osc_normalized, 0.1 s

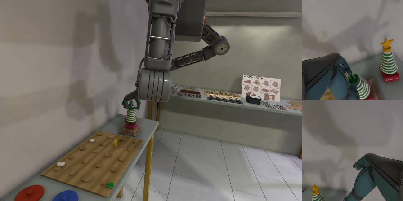R 259 -304 266, 31 52 -79, 95 -20 24, 96, tips 15 -12 123, 21 106 124, 4 106 125, -13 107 122. L 247 -24 137, 3 -16 -99, -98 -19 0, 13, tips 17 -28 107, 17 -67 108, 6 -45 62, -10 -43 56. Base. Camera -83 799 479, 24 -92 -30, -96 -27 7

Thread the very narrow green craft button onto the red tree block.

[0.000, 0.000, 0.000, 0.000, 0.000, 0.000, -1.00, 0.000, 0.000, 0.000, 0.000, 0.000, 0.000, 0.000, 0.000, 0.000, 0.000, 0.000, 0.000, 0.003, 0.000, -0.002, 0.000, 0.000, 0.000, 1.00, 0.000, 0.000, 0.000, 0.000, 0.000, 0.000, 0.000, 0.000, 0.000, 0.000, 0.000, 0.000, 0.000, 0.000, 0.000]
